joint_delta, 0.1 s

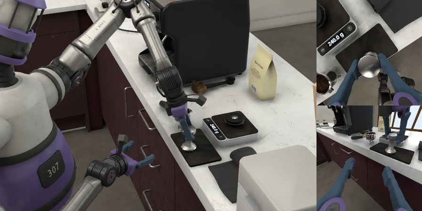R joints 44 7 -76 104 -134 29 15, 339 233 52, 8 96 -25, 96 -14 -26, 71. L joints -28 132 12 121 -87 48 76, 452 377 79, 28 13 -95, 40 -92 0, 44. Torso joints 251. Camera 1050 -983 1067, -40 76 -51, 89 45 -2

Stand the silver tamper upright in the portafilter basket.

R500500500501499500500500 L507499501501506505495490
